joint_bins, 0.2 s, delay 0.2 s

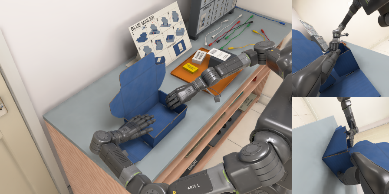R joints 73 48 -90 113 50 -24 -12, 485 -53 25, 53 16 -83, 8 97 24, 5, tips 14 48 121, 21 66 123, 4 69 123, -13 72 122, -28 76 109. L joints 51 38 -39 64 117 -91 -81, 485 199 17, -15 -46 -88, 5 88 -47, 29, tips 55 -104 75, 27 -143 97, 4 -154 102, -18 -145 97, -40 -123 85. Torso joints 251. Base. Camera 28 738 952, 45 -56 -69, -78 -63 0

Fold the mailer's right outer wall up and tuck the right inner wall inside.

127 128 128 128 127 128 128 0 128 128 128 128 128 128 128 128 128 128 128 128 128 128 128 128 128 128 128 128 128 128 78 129 128 128 128 128 128 128 128 128 128 128 128 128 128 128 128 128 128 128
